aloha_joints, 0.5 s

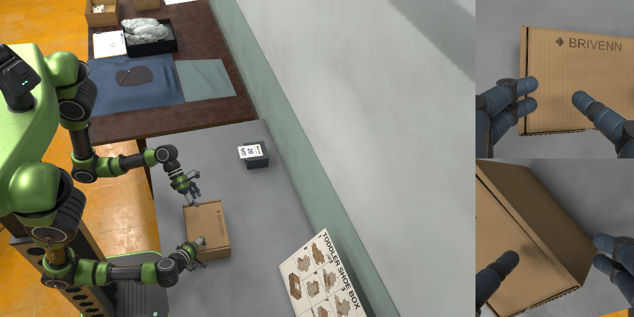R joints 9 -23 116 64 -62 105, 416 -131 96, 31 35 -88, -57 -68 -47, 73, tips 0 -44 146, 12 45 147, -12 45 147. L joints -8 -17 127 47 -79 92, 432 75 173, 44 -18 -88, -4 -98 18, 33, tips 0 26 145, 12 -25 146, -12 -24 146. Torso joints 701. Base. Camera 430 -758 1444, 13 62 -77, 98 -17 3
[-0.141, -0.298, 2.222, 0.821, -1.377, 1.607, 0.26, 0.000, 0.026, 0.145, 0.012, -0.025, 0.146, -0.012, -0.024, 0.146, 0.159, -0.408, 2.019, 1.109, -1.082, 1.826, 0.58, 0.000, -0.044, 0.146, 0.012, 0.045, 0.147, -0.012, 0.045, 0.147, 0.701, 0.000, 0.000, 0.000]

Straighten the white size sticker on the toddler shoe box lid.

[0.036, -0.182, 2.025, 0.598, -1.344, 0.946, 0.24, 0.000, 0.024, 0.146, 0.012, -0.023, 0.147, -0.012, -0.023, 0.147, 0.154, -0.293, 2.081, 1.051, -1.392, 1.750, 0.24, 0.000, -0.024, 0.146, 0.012, 0.022, 0.147, -0.012, 0.022, 0.147, 0.702, 0.000, 0.000, 0.000]
